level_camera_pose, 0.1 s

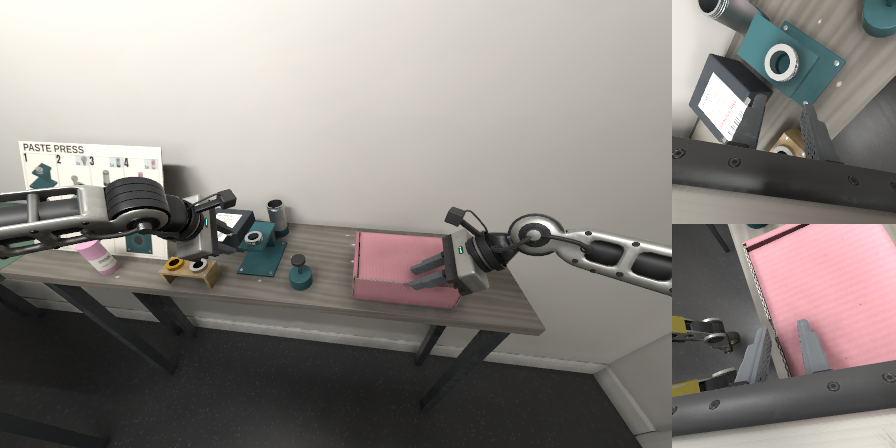R 171 382 296, -63 75 20, 28 -1 96, 29. L -242 346 369, 13 83 55, 25 51 -83, 38. Base. Head 6 39. Camera 473, 0 63 78, 100 0 0
R543595324437575520528499596029 L439586342513583555525551417038 B500500500 E500500

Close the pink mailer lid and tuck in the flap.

R543597324437575518528500596030 L431586345511580559512558419042
